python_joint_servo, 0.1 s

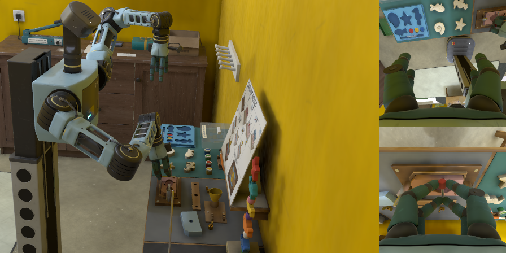R joints 67 21 -86 114 -128 92 172, 397 5 69, 27 3 -96, -14 99 -1, 9, tips 19 -13 130, 19 12 131, -19 6 128, -19 -7 129. L joints 11 123 22 122 -44 97 -52, 316 292 371, 0 0 -100, 0 -100 0, 112, tips 19 66 131, 19 -66 131, -19 -66 131, -19 66 131. Torso joints 667. Base. Camera 639 -1681 1011, -8 91 -40, 99 12 6
right.servo_j([1.163, 0.367, -1.507, 1.985, -2.233, 1.612, 3.006])
right.gripper.move(0.009)
right.move_thumb(0.019, -0.013, 0.130)
right.move_index(0.019, 0.012, 0.131)
right.move_middle(-0.019, 0.006, 0.128)
right.move_ring(-0.019, -0.007, 0.129)
left.servo_j([0.190, 2.148, 0.379, 2.125, -0.775, 1.697, -0.905])
left.gripper.move(0.112)
left.move_thumb(0.019, 0.066, 0.131)
left.move_index(0.019, -0.066, 0.131)
left.move_middle(-0.019, -0.066, 0.131)
left.move_ring(-0.019, 0.066, 0.131)
torso.move(0.667)
base.move(0.000, 0.000, 0.000)

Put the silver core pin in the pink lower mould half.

right.servo_j([1.138, 0.364, -1.515, 1.977, -2.260, 1.606, 3.012])
right.gripper.move(0.000)
right.move_thumb(0.019, -0.006, 0.128)
right.move_index(0.019, 0.000, 0.126)
right.move_middle(-0.019, 0.000, 0.126)
right.move_ring(-0.019, -0.001, 0.126)
left.servo_j([0.190, 2.146, 0.377, 2.128, -0.777, 1.694, -0.904])
torso.move(0.668)
